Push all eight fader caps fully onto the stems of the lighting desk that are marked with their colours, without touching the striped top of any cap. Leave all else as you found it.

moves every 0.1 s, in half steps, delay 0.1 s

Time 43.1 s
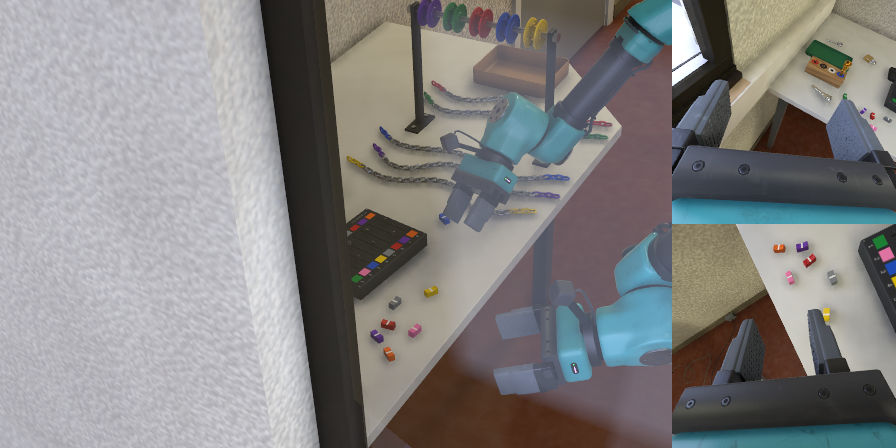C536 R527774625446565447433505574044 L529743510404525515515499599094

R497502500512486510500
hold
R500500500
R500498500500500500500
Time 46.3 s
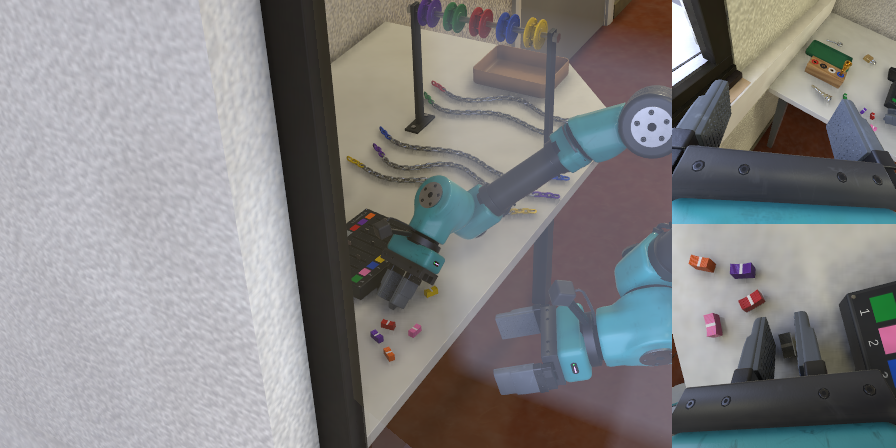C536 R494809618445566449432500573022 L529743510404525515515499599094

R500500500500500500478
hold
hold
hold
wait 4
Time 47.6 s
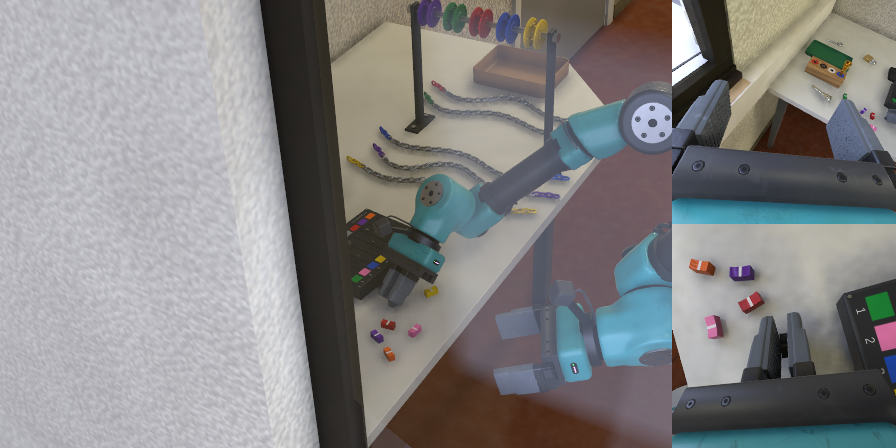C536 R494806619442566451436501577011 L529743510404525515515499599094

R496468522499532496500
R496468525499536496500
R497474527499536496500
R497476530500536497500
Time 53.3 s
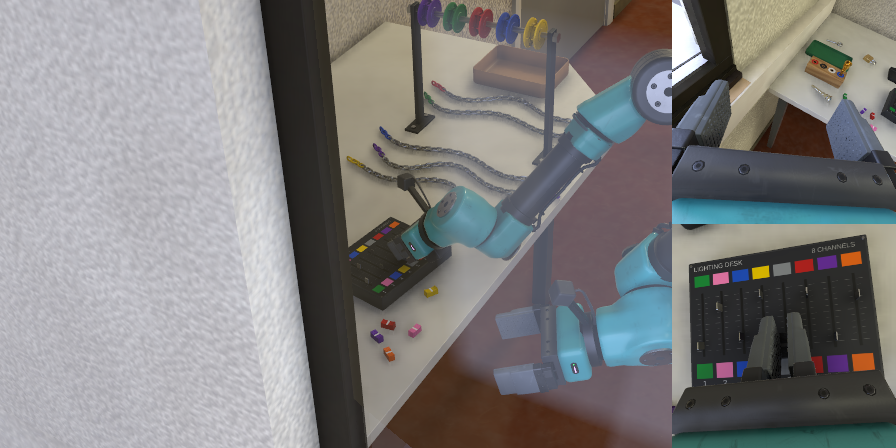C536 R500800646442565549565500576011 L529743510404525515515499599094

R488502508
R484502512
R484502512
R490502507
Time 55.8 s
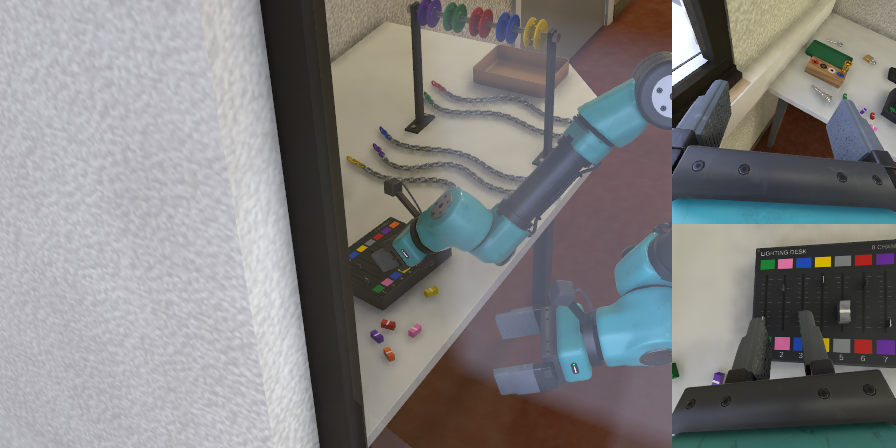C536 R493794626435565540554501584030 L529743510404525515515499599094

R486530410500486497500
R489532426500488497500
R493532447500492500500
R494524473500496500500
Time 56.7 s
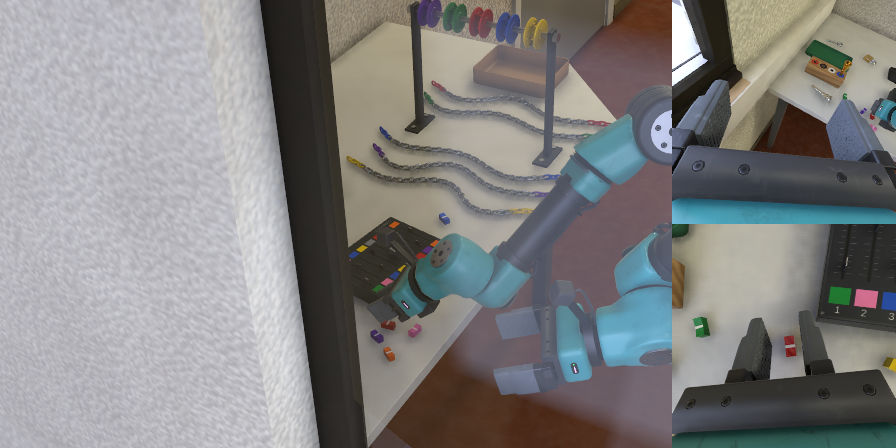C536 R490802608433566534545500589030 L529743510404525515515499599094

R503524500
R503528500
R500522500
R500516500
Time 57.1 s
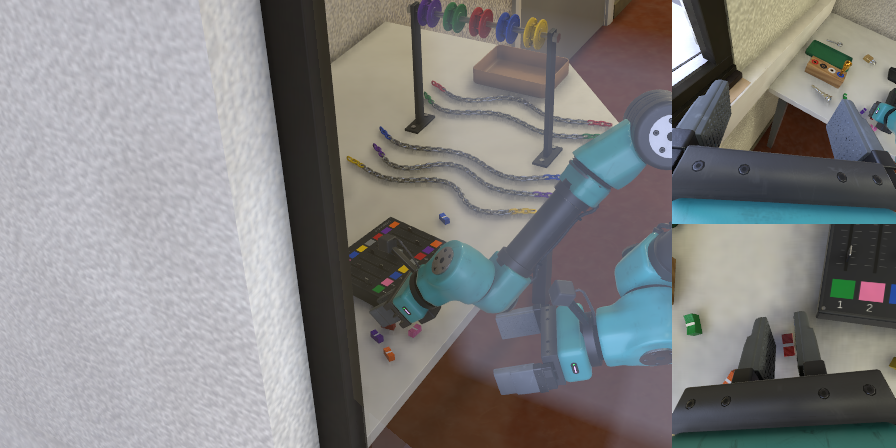C536 R490807608433566534545500589022 L529743510404525515515499599094

R501510501
hold
R500502500
R499500499500500500478
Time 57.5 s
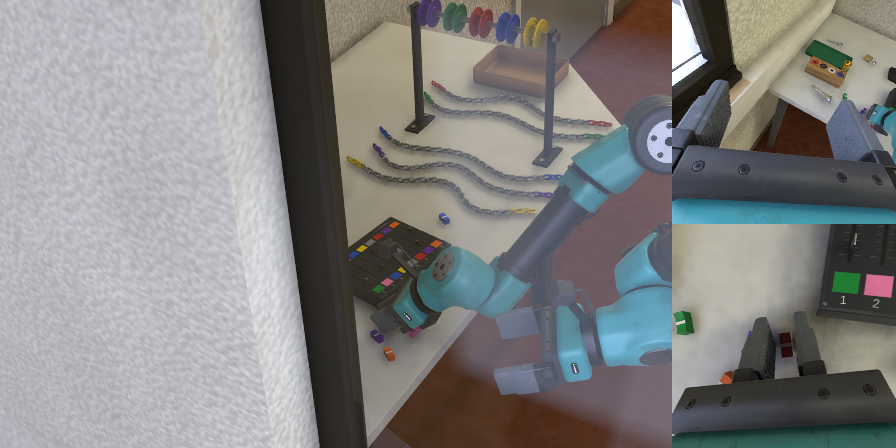C536 R491809608433566534545500589022 L529743510404525515515499599094

hold
R500500500
hold
hold
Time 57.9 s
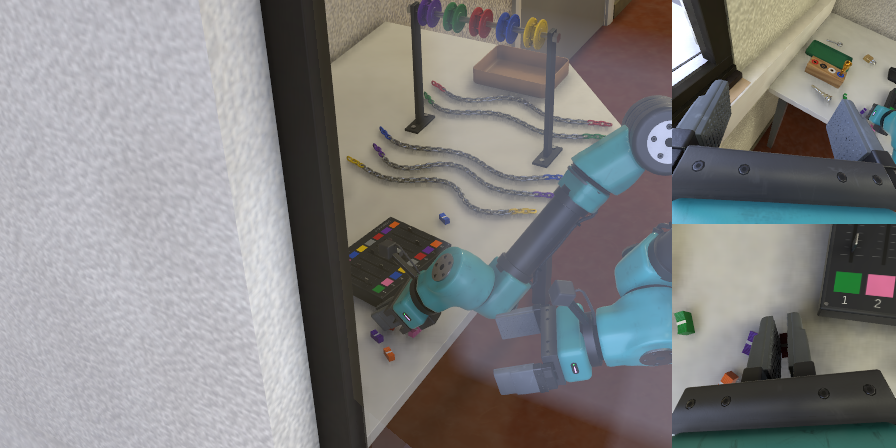C536 R490809608433566534545500589011 L529743510404525515515499599094

hold
R500476500499498501500
R500452506500500503500
R504436529500504503500
R510440556501508501500
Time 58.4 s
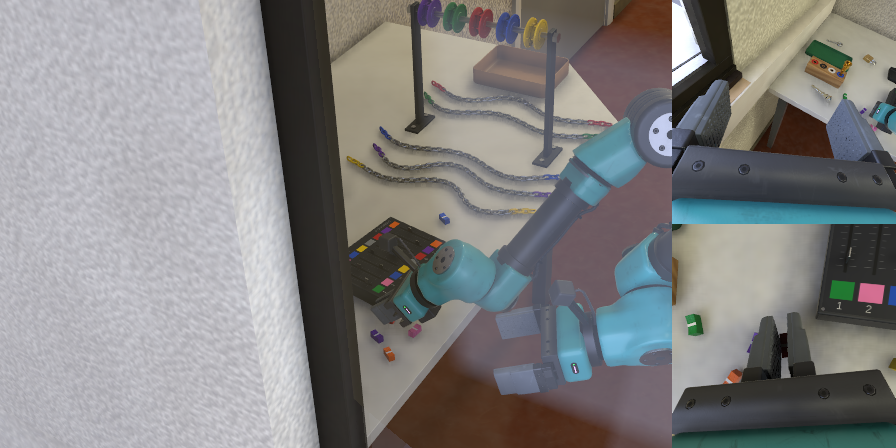C536 R491802609432565534545500589011 L529743510404525515515499599094

R512450578500512500500
R514466587500514500500
R517478593500516500500
R515488594500516497500
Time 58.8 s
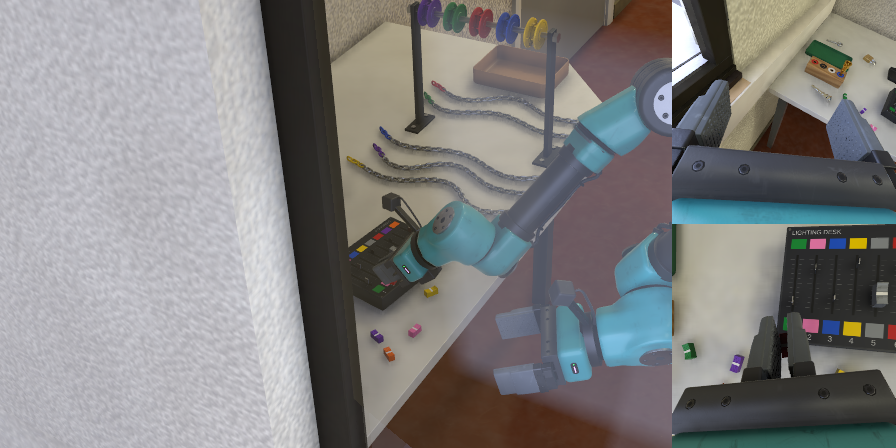C536 R494792626435564541553501585011 L529743510404525515515499599094

R515496594500516497500
R518504594500516500500
R517512587500516500500
R512518573501514499500
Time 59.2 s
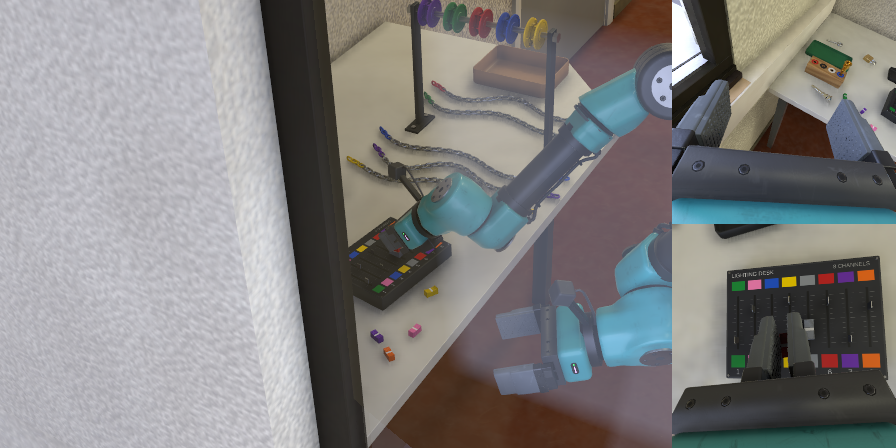C536 R498792647441565548563501577011 L529743510404525515515499599094

R509518551501510499500
R506516530499506499500
R502510514500504500500
hold
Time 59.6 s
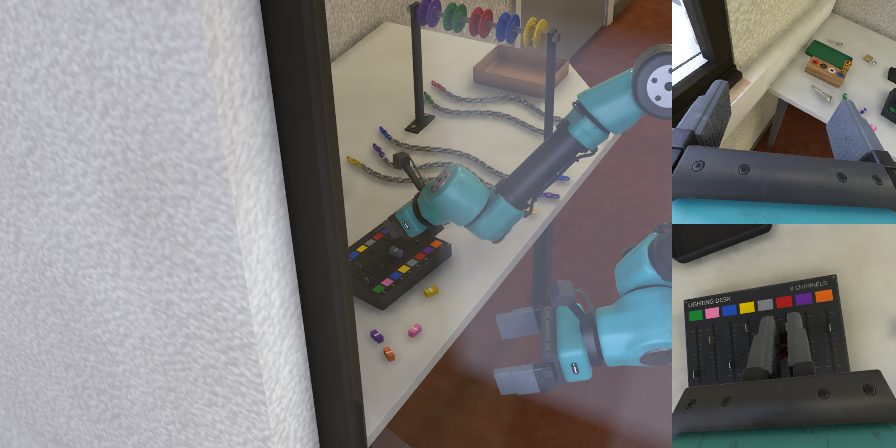C536 R499796657445566552568500573011 L529743510404525515515499599094

hold
hold
R485502508
R474504516
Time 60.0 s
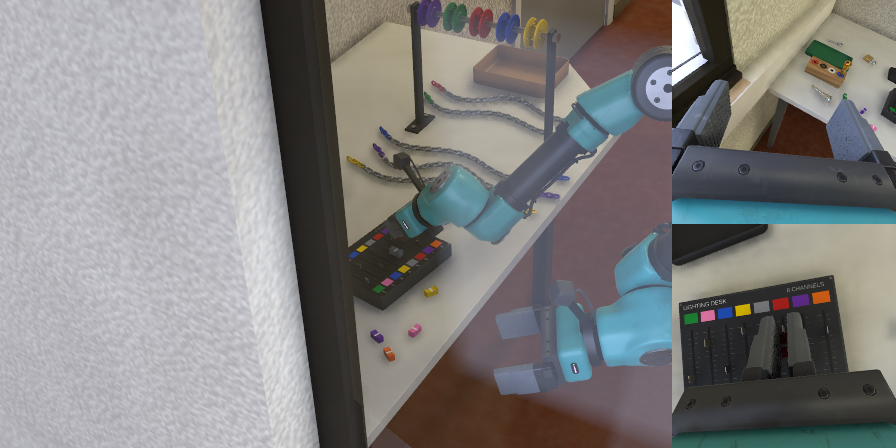C536 R499796657445565552569500573011 L529743510404525515515499599094

R478508512
R490506504
R497508503
R499512501
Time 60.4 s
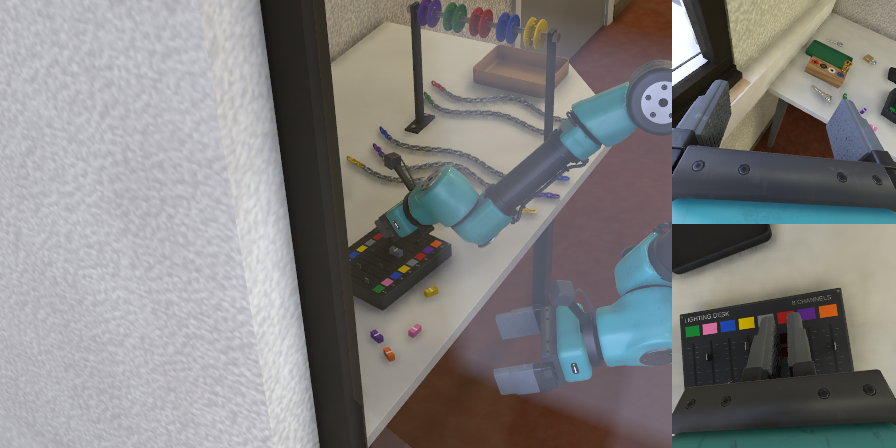C536 R495797659445565552569500573011 L529743510404525515515499599094

R500514500
R501516499
R501520499
R501524499
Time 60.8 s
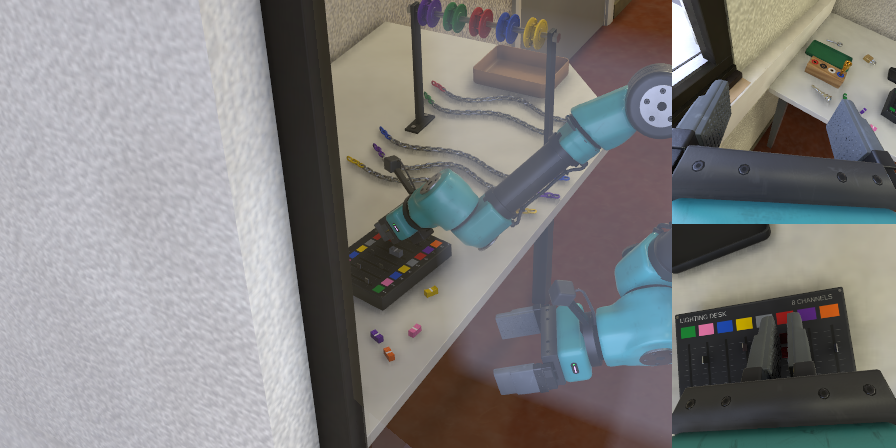C536 R495799659445565552569500573011 L529743510404525515515499599094

R500516500
R500504500
hold
hold
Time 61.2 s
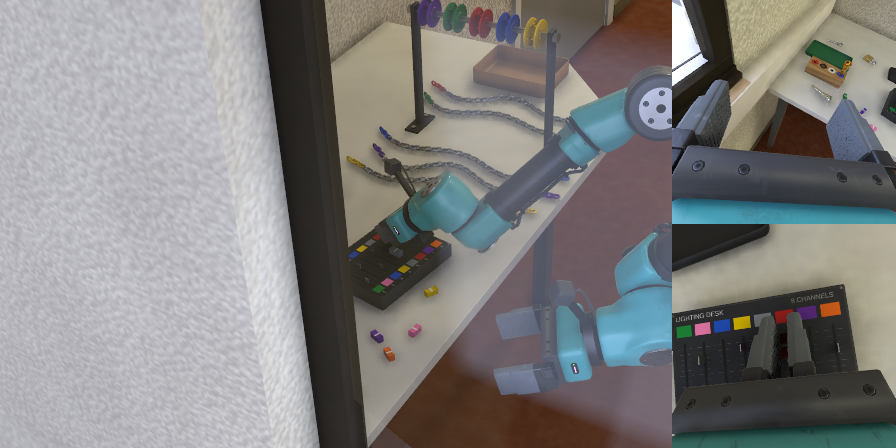C536 R495800659445565552569500573011 L529743510404525515515499599094

R500504500499500499510
R500504500499500499506
R500502500500500500500
hold
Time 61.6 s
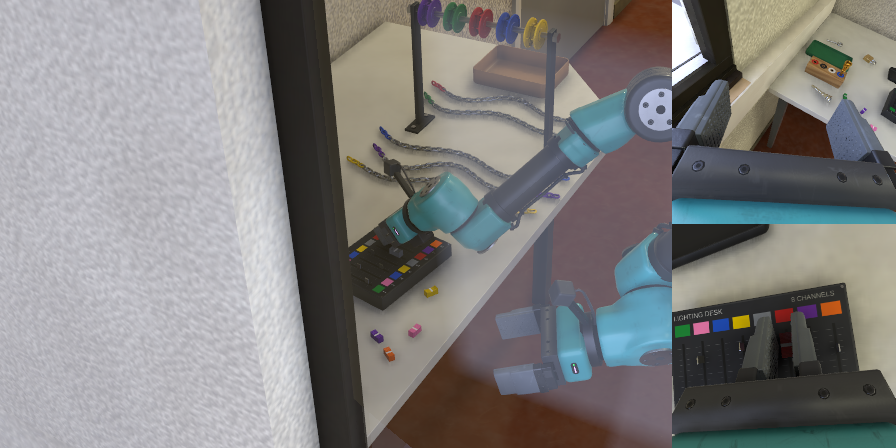C536 R495801659445566552569500573017 L529743510404525515515499599094

hold
hold
R501482499500496500500
R502466496499490499513
R502468490497482494500
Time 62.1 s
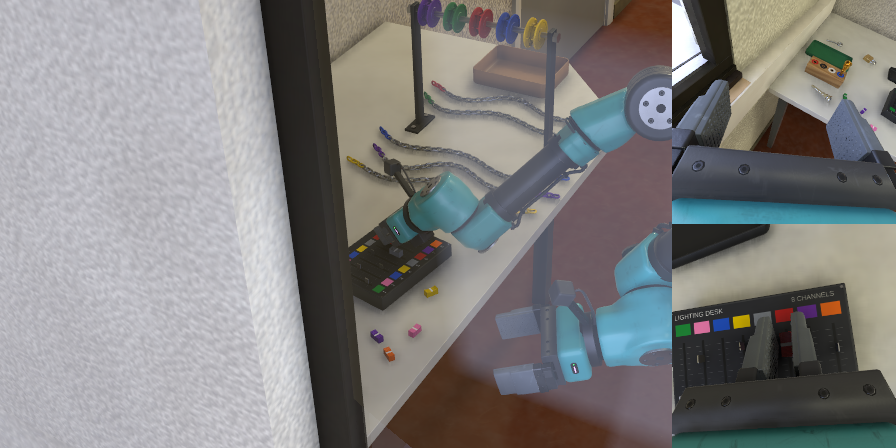C536 R495798659444566551567500574017 L529743510404525515515499599094

R504482480495472488500
R507484478495468488500
R508488473496466490500
R511492471496464490500
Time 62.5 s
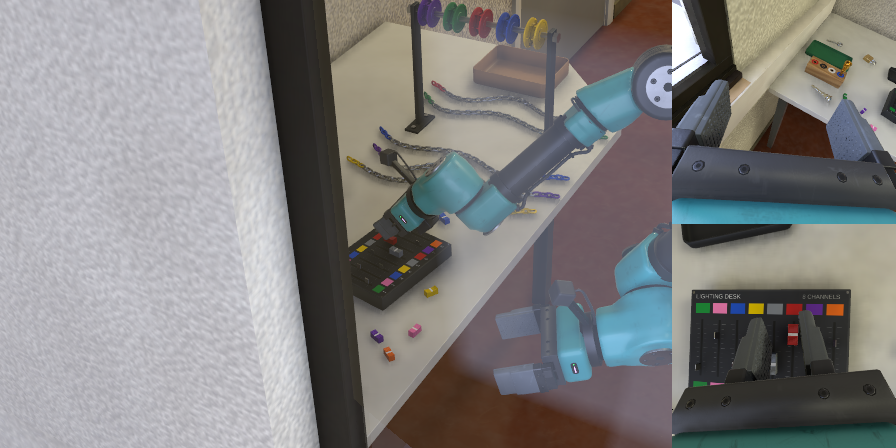C536 R496794655440571537550497586030 L529743510404525515515499599094

R513492467496466493500
R516494464495466494500
R517496463496464496500
R517498463497464497500
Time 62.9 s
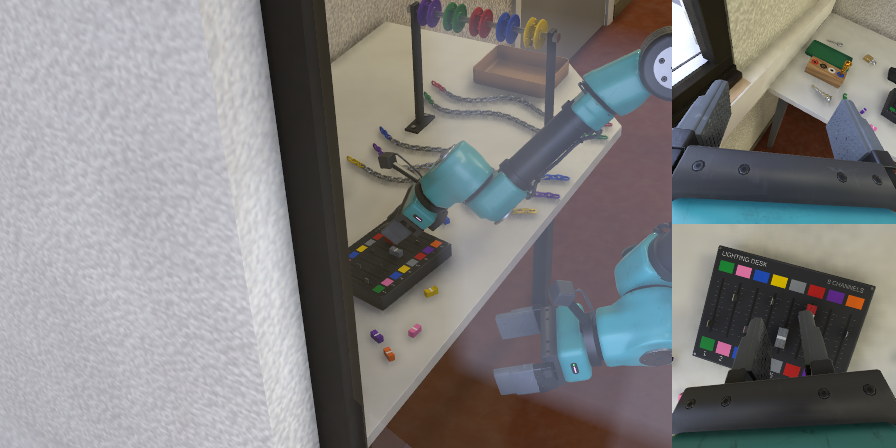C536 R499792648437576518525498597030 L529743510404525515515499599094

R519500461496466498500
R520504457496464501500
R522506459497466503500
R523510457497464503500
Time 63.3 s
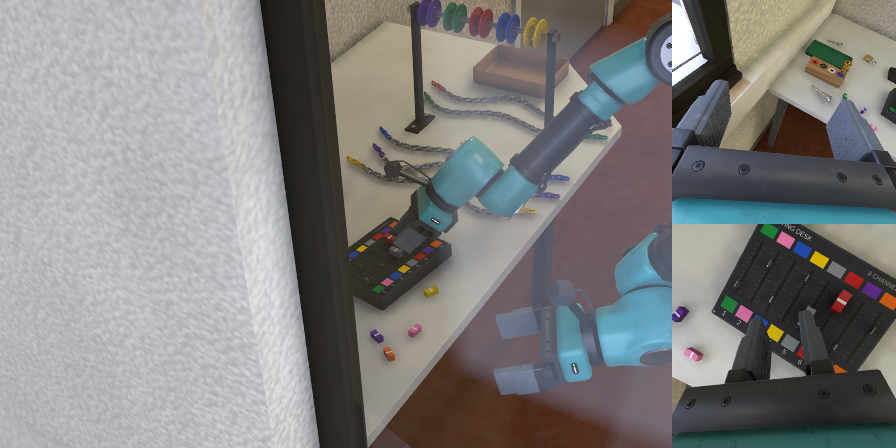C536 R503793639435576500499499600030 L529743510404525515515499599094

R525516456496464504500
R523520460495466507500
R520522466495468510500
R517524471495470513500
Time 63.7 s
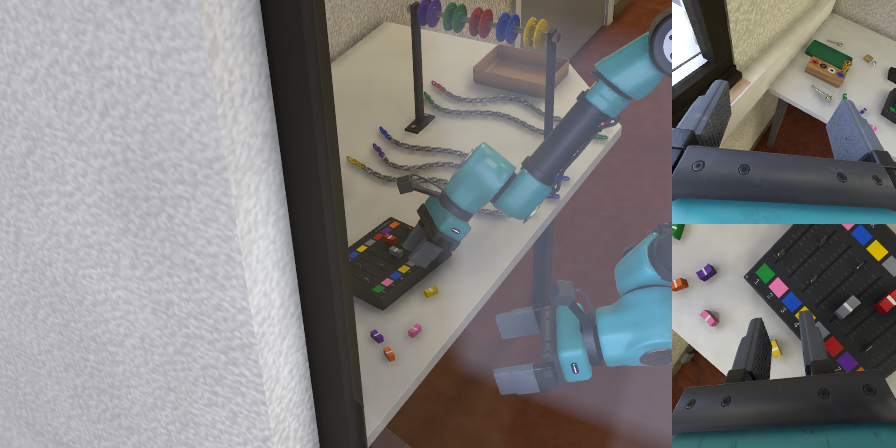C536 R508796630435573481472501596030 L529743510404525515515499599094

R515524478497474511500
R512522486498482510500
R506514492498488507500
hold
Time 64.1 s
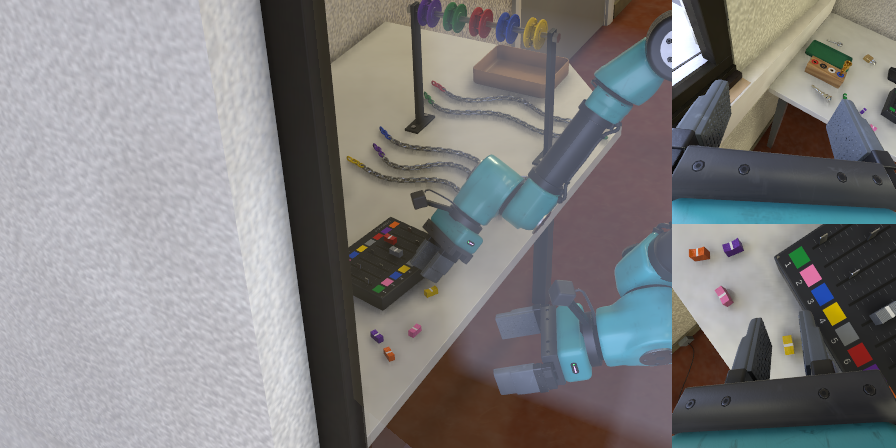C536 R511801625433567468457500590030 L529743510404525515515499599094

R500502500
hold
hold
R501508499500498500487
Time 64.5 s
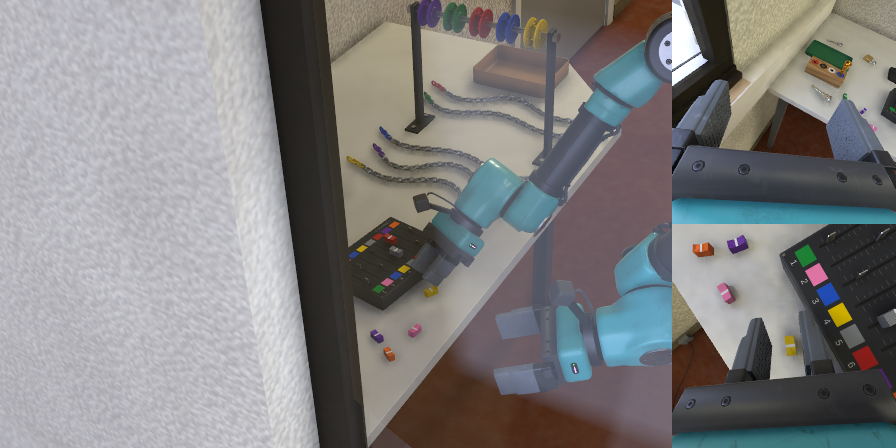C536 R511802625434567467455500589030 L529743510404525515515499599094

R501516499
R500522500500498500500
R500522500
R501524501
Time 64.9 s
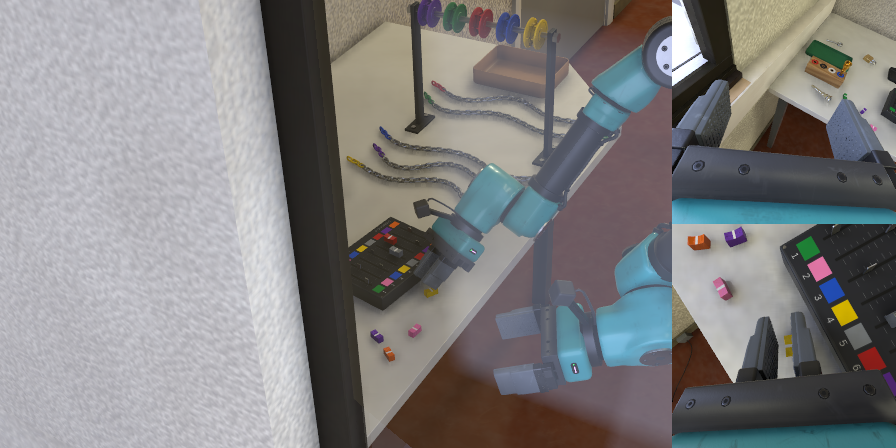C536 R511806625434567466454500589017 L529743510404525515515499599094

R500520500
R500516500
R500510500
hold
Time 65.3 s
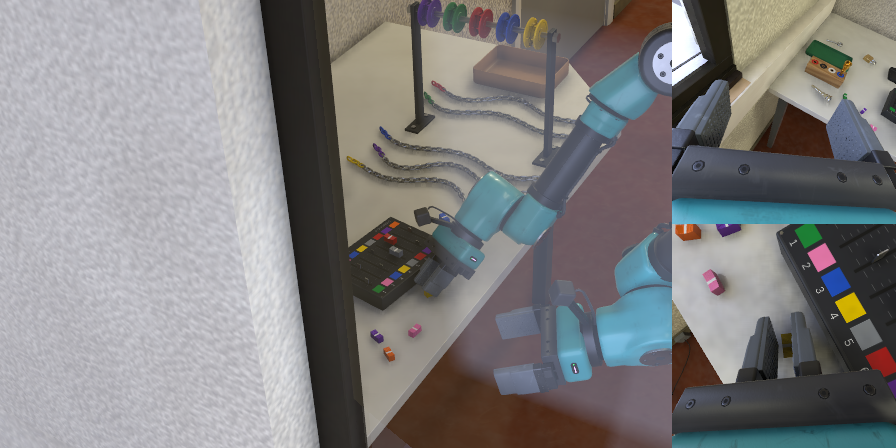C536 R511809625434567466454500589017 L529743510404525515515499599094

hold
R500500500500500500483
hold
hold
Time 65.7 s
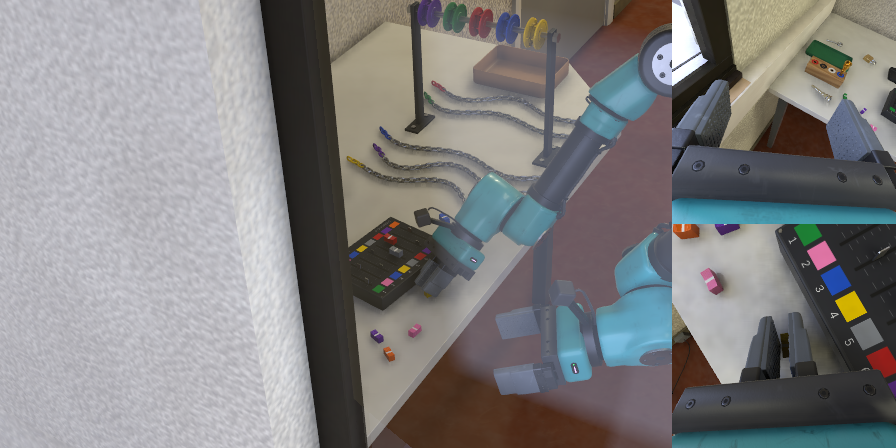C536 R511809625434567466454500589011 L529743510404525515515499599094

hold
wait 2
R500472500500500503500
R500446500
R493444507503512494500
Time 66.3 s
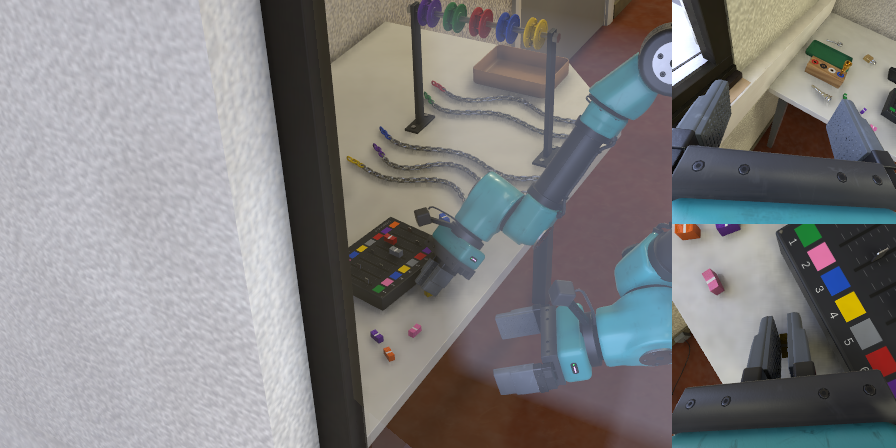C536 R511805625433566466454500589011 L529743510404525515515499599094

R485458513503524486500
R478464517503532486500
R475472526505536487500
R472476528505536490500
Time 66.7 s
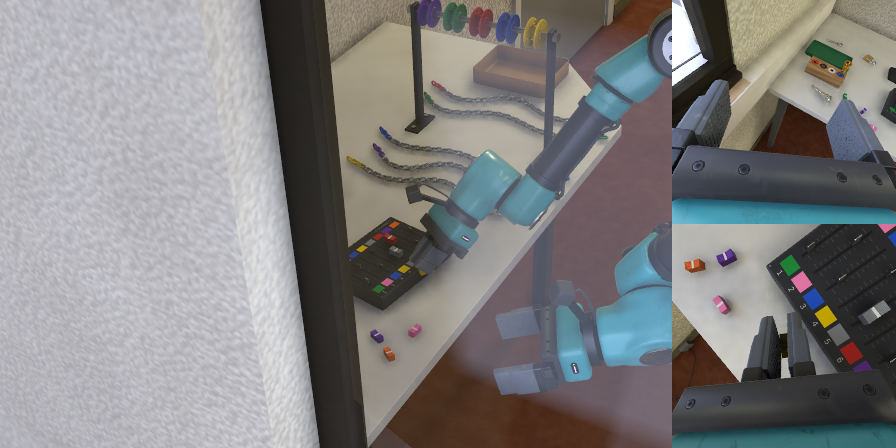C536 R508796628434572480471501596011 L529743510404525515515499599094

R469480531503536492500
R469488531505538493500
R469492531504538496500
R470494533503538497500
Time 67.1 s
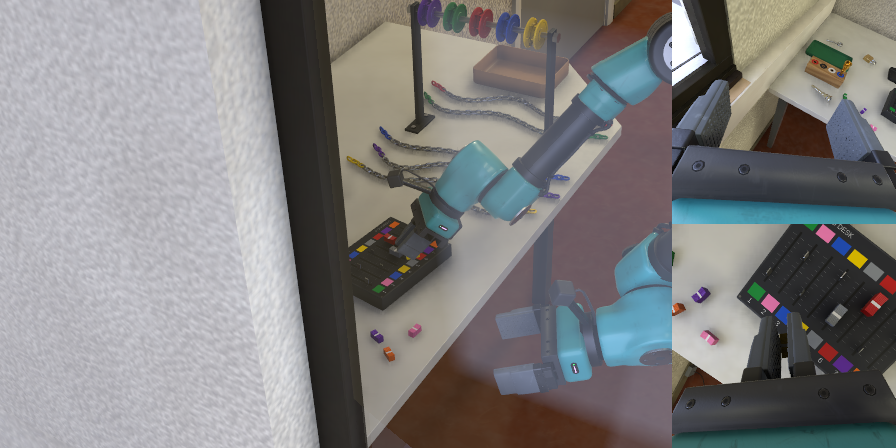C536 R501792635436577500499499600011 L529743510404525515515499599094

R472496531503536500500
R473502527504538502500
R476504530503538503500
R478506526503536506500
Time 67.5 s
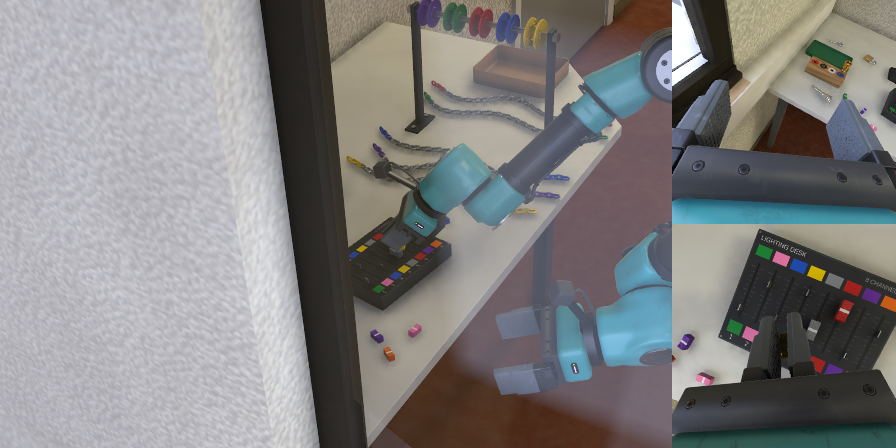C536 R496792641438576519527497596011 L529743510404525515515499599094

R480508526504536507500
R483510520504536507500
R486512518504536507500
R489512515504532510500
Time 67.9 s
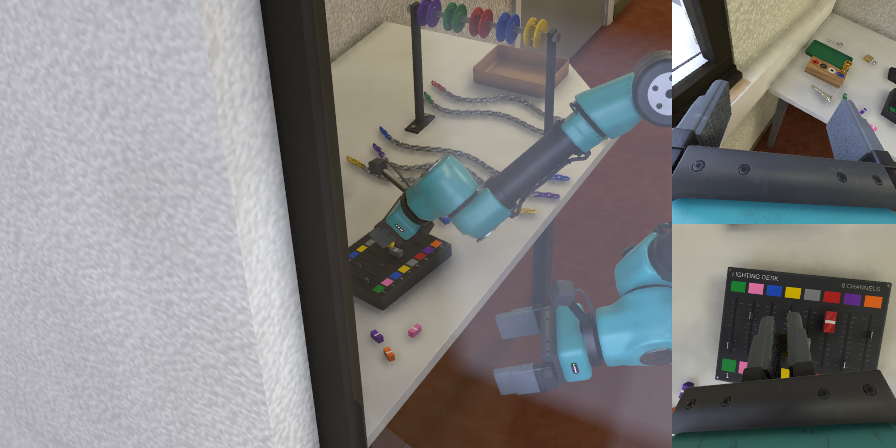C536 R492793647442572538552498585011 L529743510404525515515499599094

R494512511504528510500
R497510508504520507500
R497506503503512506500
R499504501501506501500
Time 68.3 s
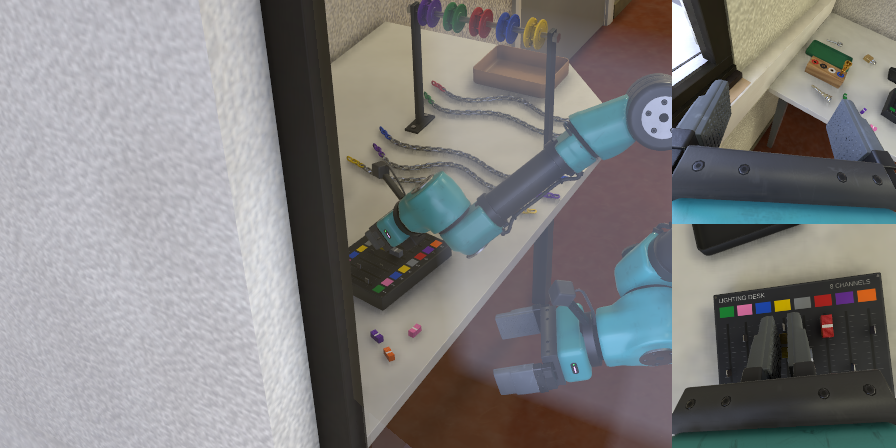C536 R490796649445567550567500574011 L529743510404525515515499599094

R500500500500502500500
hold
hold
R485502508
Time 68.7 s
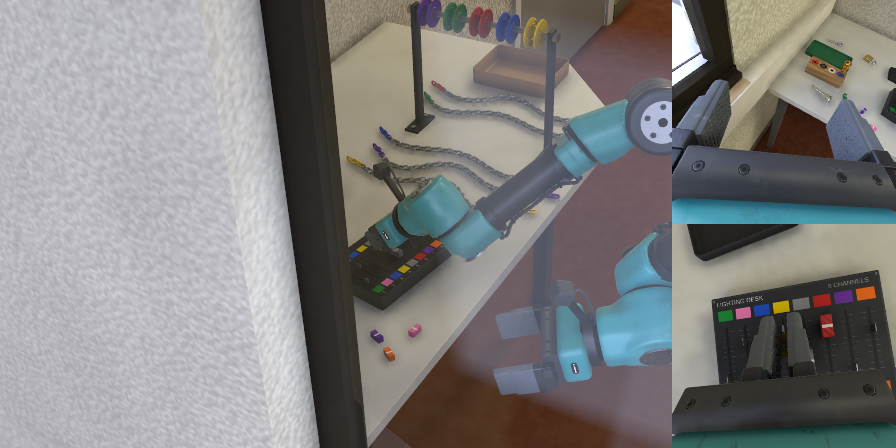C536 R490796649446567551569500573011 L529743510404525515515499599094

R474504516
R478508512
R491508505
R496510501
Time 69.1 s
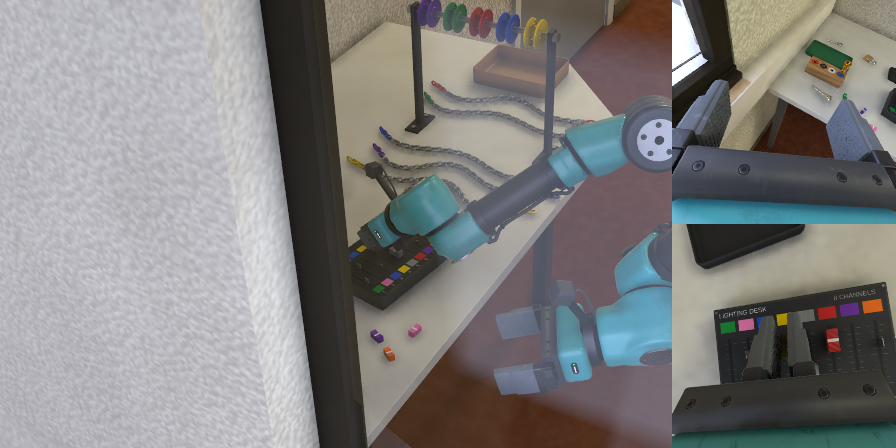C536 R487797651446567551569500573011 L529743510404525515515499599094

R499512501
R500514500
R500516500
R500520500
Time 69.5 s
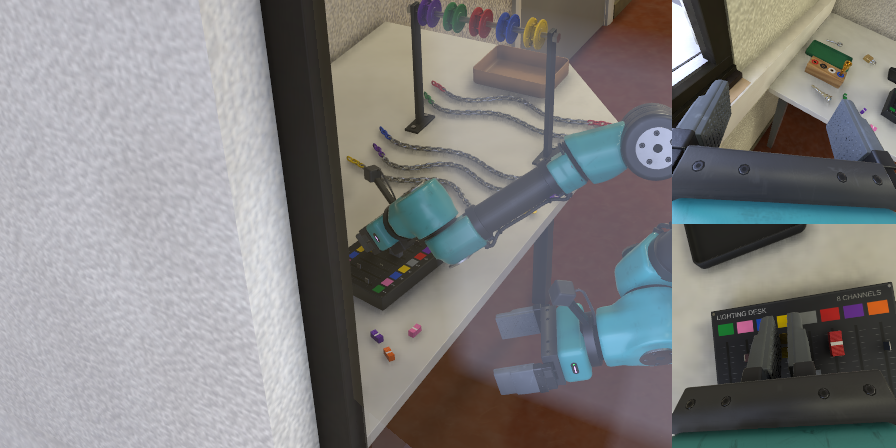C536 R486799651446567551569500573011 L529743510404525515515499599094

R503524500
R503516500
R503506500
R500504500
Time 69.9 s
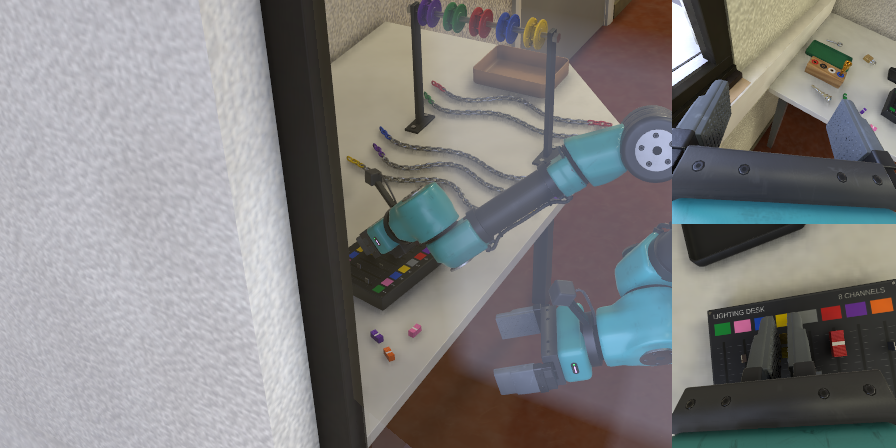C536 R486800651446567551568500573011 L529743510404525515515499599094

hold
hold
hold
R500504500500500500510
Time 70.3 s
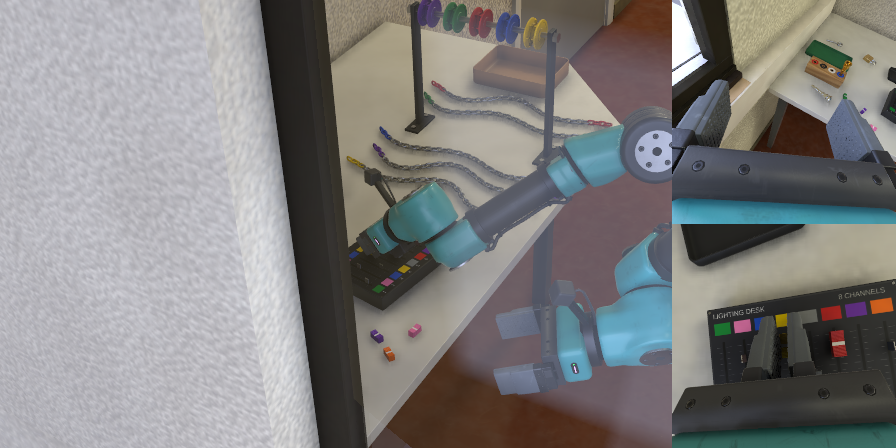C536 R486800651446567551569500573011 L529743510404525515515499599094

R500504500500500500506
hold
hold
hold
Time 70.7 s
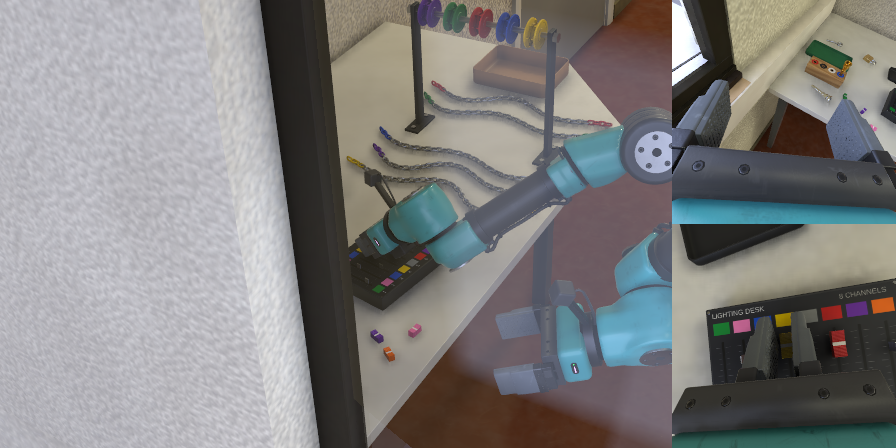C536 R486801651446567551569500573017 L529743510404525515515499599094

hold
R500476500
R504452504501500501513
R520450519501504501500
R542470537500510500500
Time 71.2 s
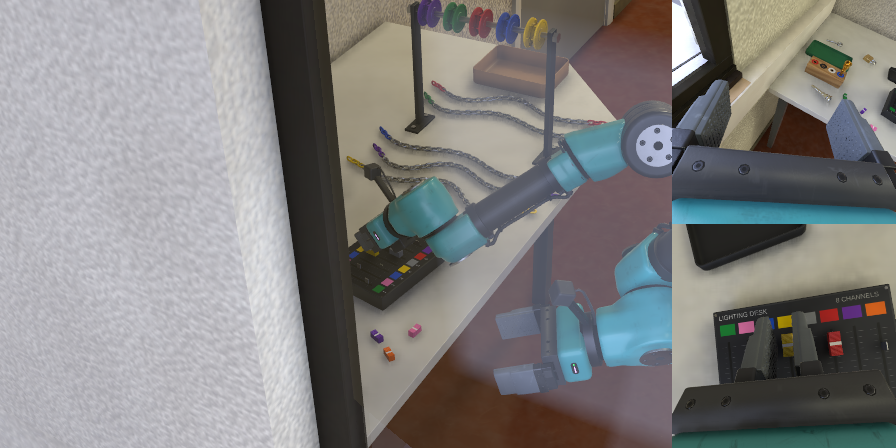C536 R487794652445566551569500573027 L529743510404525515515499599094

R557490554500514497500
R568504563499516496500
R572512567499516496500
R573514569499514496500
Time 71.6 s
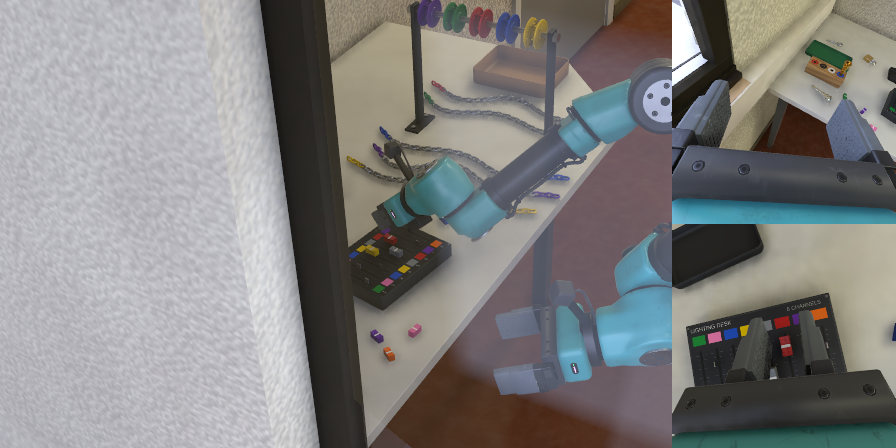C536 R500793664452567557576499565030 L529743510404525515515499599094

R571518566499514496500
R569522564499516499500
R562528557500514500500
R553532549500514503500
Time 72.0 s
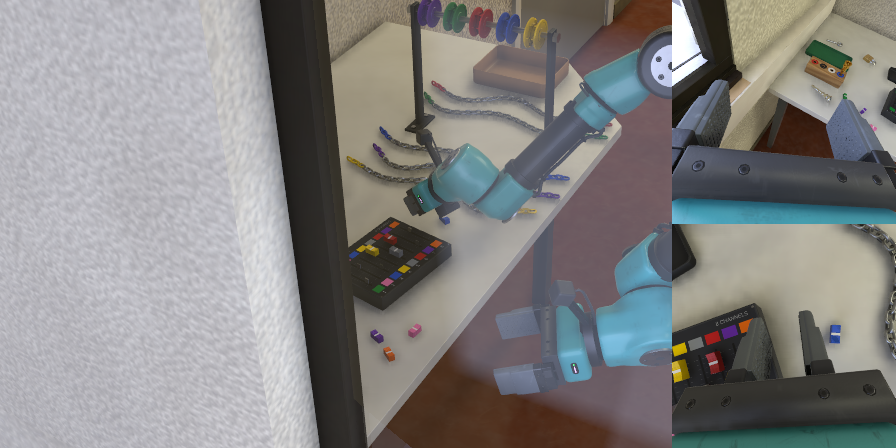C536 R515797678460568561583499556030 L529743510404525515515499599094

R537528534500510503500
R520522519501506501500
R508510506501504501500
hold
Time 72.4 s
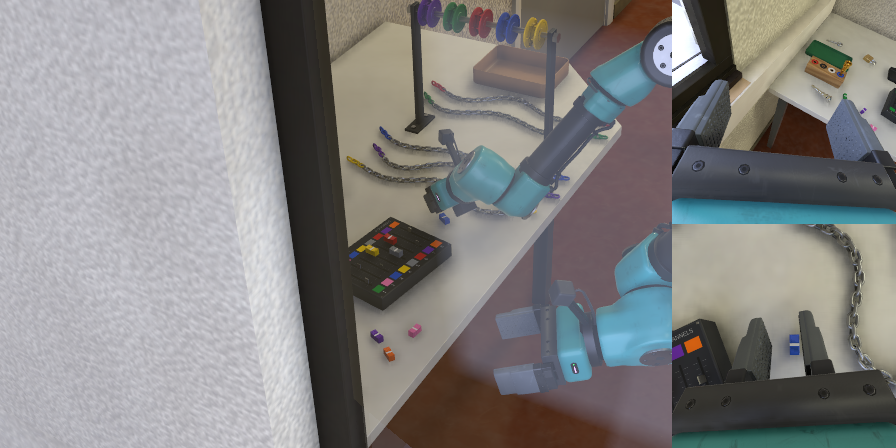C536 R522802685462567564586500551030 L529743510404525515515499599094

R500500500
hold
R500502500499500499492
R503510503499498499500
R506522503500498500500
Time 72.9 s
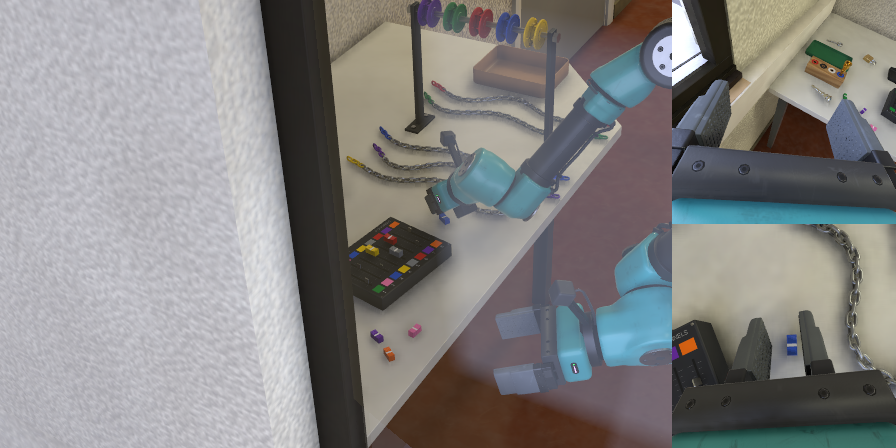C536 R522803685463567564586500550022 L529743510404525515515499599094

R504526502
R500522500
R500516500
R500512500
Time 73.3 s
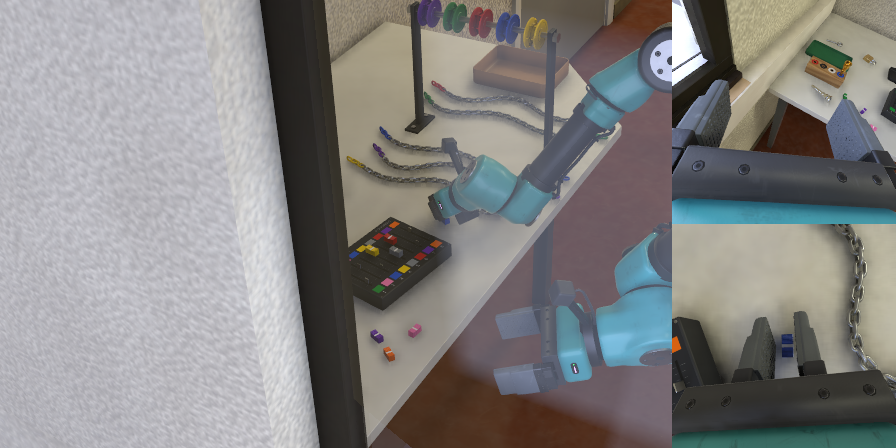C536 R523808685462567564586500551022 L529743510404525515515499599094

R500506500
hold
hold
R500500500500500500478
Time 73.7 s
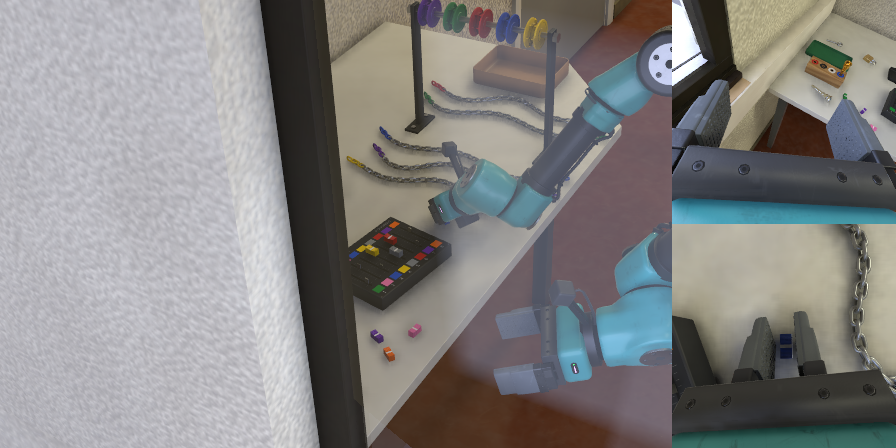C536 R523809685462567564586500551022 L529743510404525515515499599094

hold
hold
hold
hold
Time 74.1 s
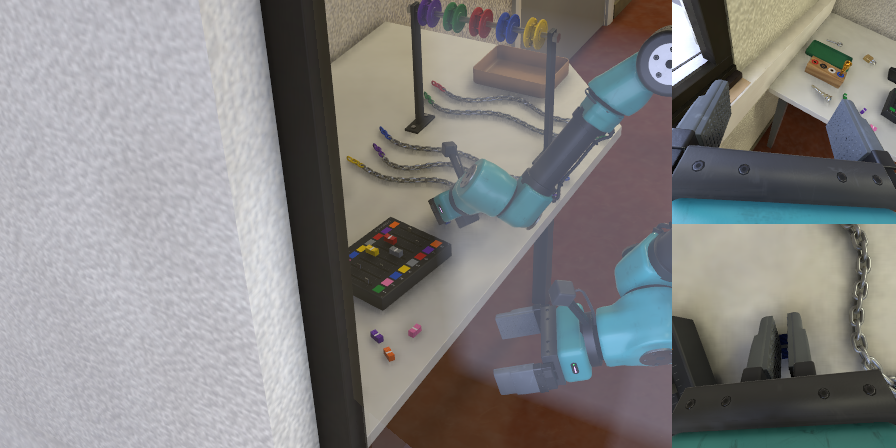C536 R523809685462567564586500551011 L529743510404525515515499599094

hold
R499472499501498501500
R496446493501498504500
R483434467500494503500
R466440439500488500500
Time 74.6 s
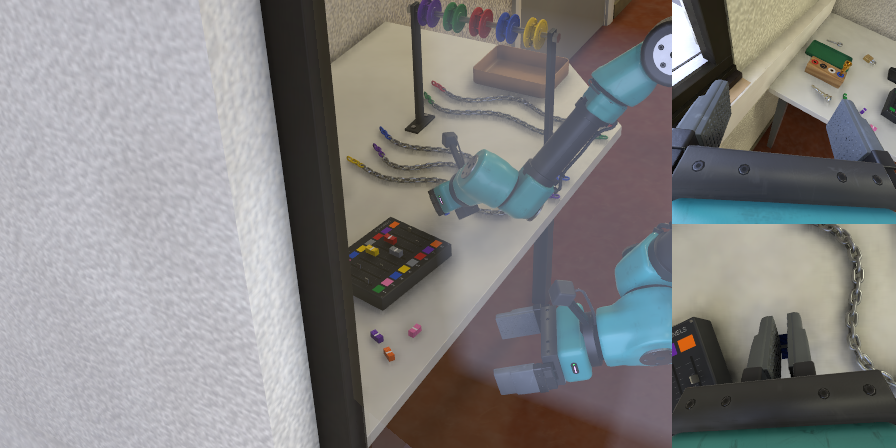C536 R521800682459566563585501553011 L529743510404525515515499599094

R456452419500486497500
R452468411500486497500
R451482407500486500500
R451490407501486501500
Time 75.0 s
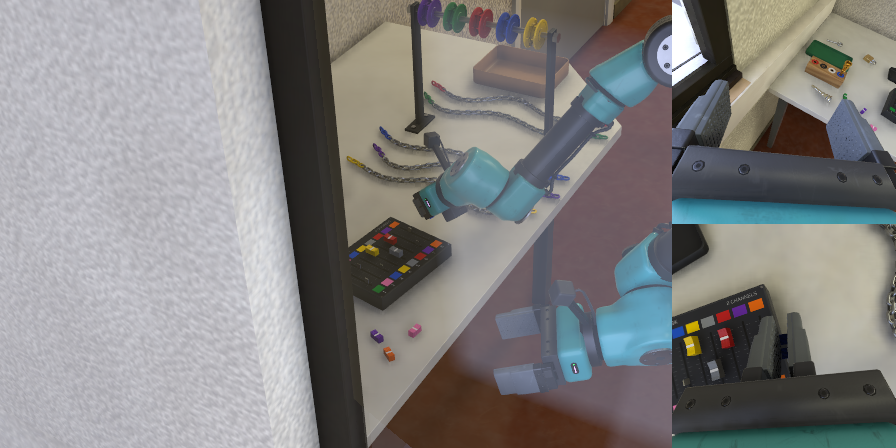C536 R511792663454567559579500562011 L529743510404525515515499599094

R451498404501486501500
R451504407499486501500
R454512414500486500500
R462518426500488500500
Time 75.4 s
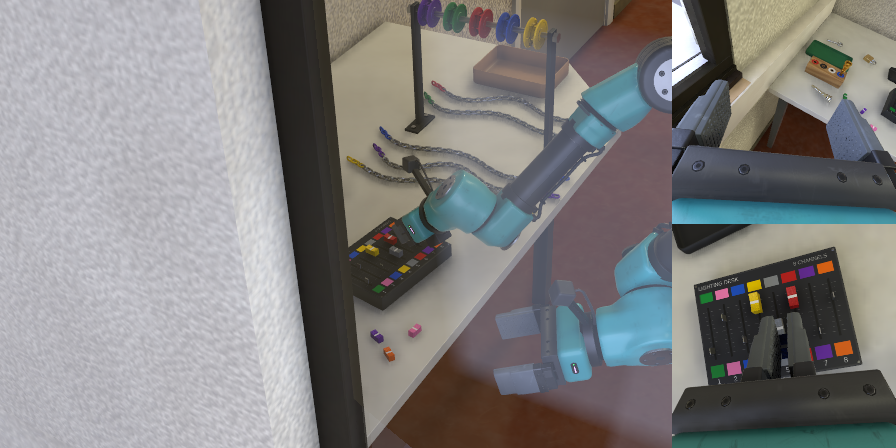C536 R501793643448566554572500570011 L529743510404525515515499599094

R473518446500492500500
R483516469499496499500
R491510487
hold
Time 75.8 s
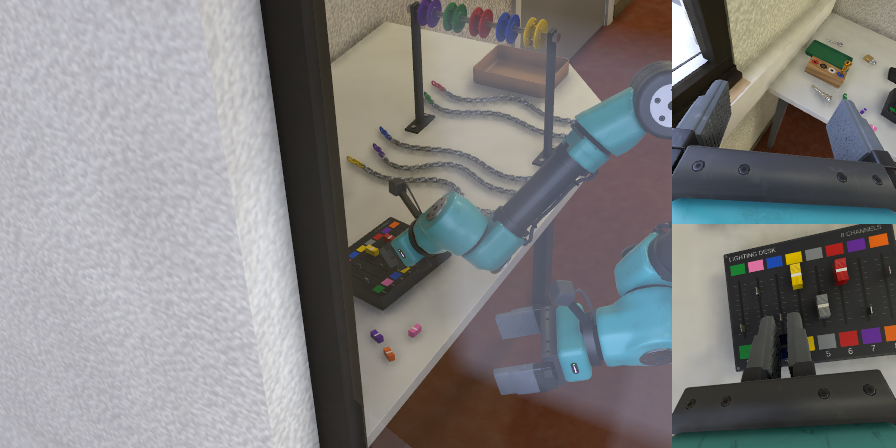C536 R496796635446567551569500573011 L529743510404525515515499599094

hold
hold
R488500511
R475502520
R472504523
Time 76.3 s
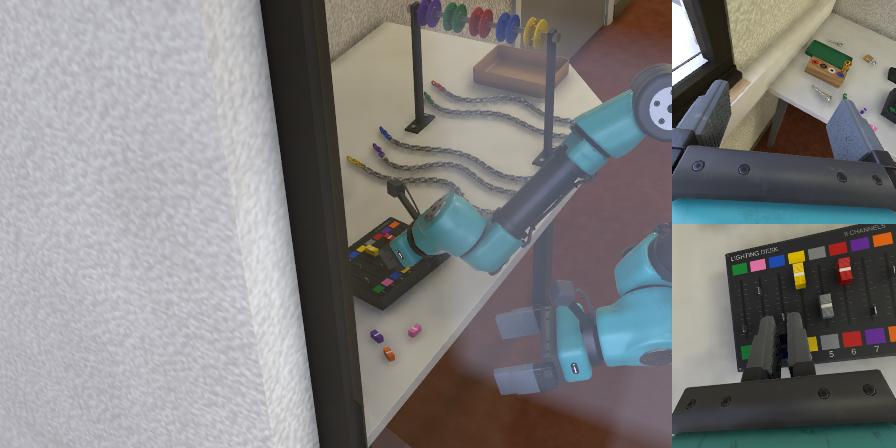C536 R494796636446567551569500573011 L529743510404525515515499599094

R475504520
R484506515
R493506507
R497508503
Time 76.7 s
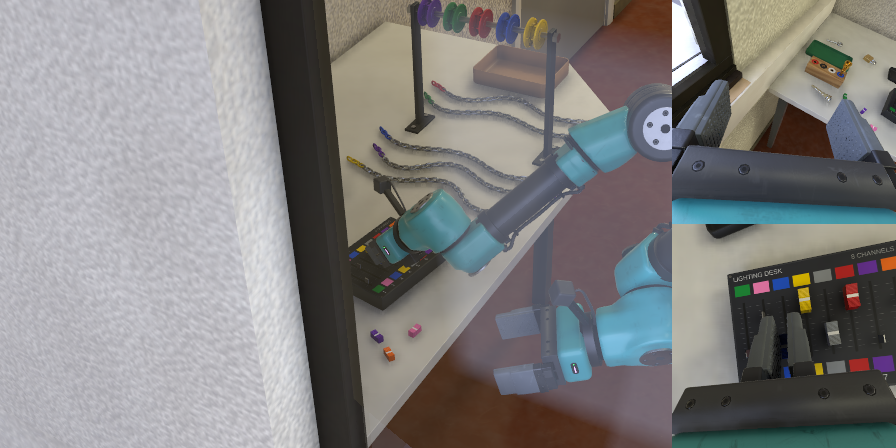C536 R490797640446567551569500572011 L529743510404525515515499599094

R499512501
R500514500
R501516499
R501520499
